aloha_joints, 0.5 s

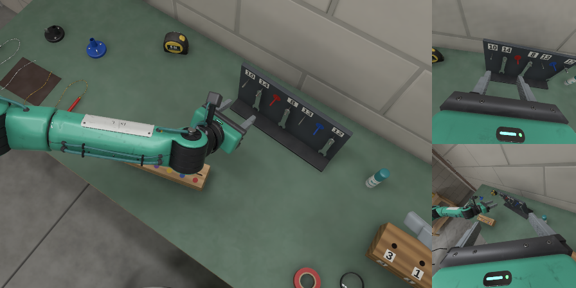R joints 34 46 -14 107 -90 72 -7, 625 -252 424, 41 76 -51, 71 -62 -34, 110. L joints 52 35 -80 97 1 -59 -100, 706 138 174, 84 -5 -54, -6 -100 0, 59. Torso joints 819. Camera 352 -40 971, 30 21 -93, 57 -82 0
[0.916, 0.609, -1.403, 1.693, 0.025, -1.029, -1.754, 0.54, 0.602, 0.801, -0.251, 1.864, -1.573, 1.255, -0.128, 1.00, 0.819]

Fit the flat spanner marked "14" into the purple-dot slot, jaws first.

[0.887, 0.516, -1.411, 1.458, -0.029, -0.884, -1.725, 0.31, 0.601, 0.802, -0.250, 1.866, -1.573, 1.255, -0.128, 1.00, 0.819]
